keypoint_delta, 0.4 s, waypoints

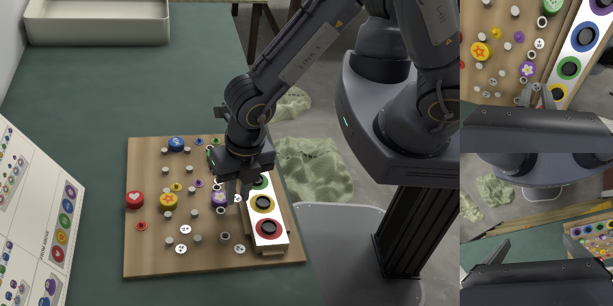R 194 373 972, 0 100 0, -2 0 -100, 110. L 59 622 564, 0 100 0, 92 1 39, 20. Base. Camera 679, 5 67 74, 100 -7 0

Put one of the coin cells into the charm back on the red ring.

R500500500 L549498453481499514518499484 B500500500
